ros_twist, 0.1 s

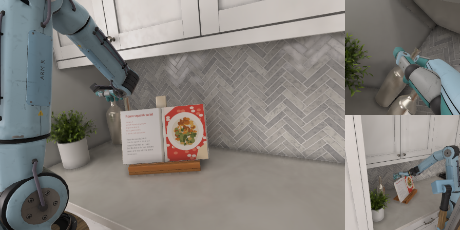R 693 195 1196, 19 51 -84, 47 70 54, 0, tips 65 96 79, 23 80 105, 5 85 111, -14 78 105, -31 69 91. Camera 47 -578 1362, 79 56 -23, 55 -83 -11

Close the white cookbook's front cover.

twist: {linear: {x: 0.005, y: 0.008, z: -0.003}, angular: {x: 0.00, y: 0.00, z: 0.00}}
gripper: {position: 0.000}
thumb: {thumb_x: 0.000, thumb_y: 0.000, thumb_z: 0.000}
index: {index_x: 0.000, index_y: 0.000, index_z: 0.000}
middle: {middle_x: 0.000, middle_y: 0.000, middle_z: 0.000}
ring: {ring_x: 0.000, ring_y: 0.000, ring_z: 0.000}
little: {little_x: 0.000, little_y: 0.000, little_z: 0.000}
